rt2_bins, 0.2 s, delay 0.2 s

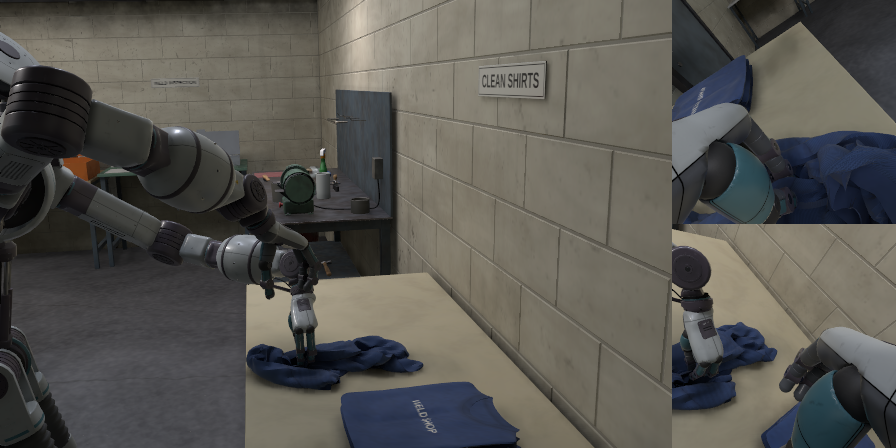R 593 -364 324, 0 0 -100, 96 29 0, 70, tips 22 13 153, 30 103 155, 6 103 155. L 682 -156 48, 0 0 -100, 7 100 0, 0, tips 23 -51 151, 31 -69 156, 6 -63 152. Base. Camera 233 -1720 774, 33 92 -22, 94 -34 -3

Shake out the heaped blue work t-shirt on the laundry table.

0 128 128 128 128 128 128 104 128 128 128 128 128 128 128 128 128 128 133 147 127 129 130 255 128 128 128 128 128 128 128 128 128 128 128 128
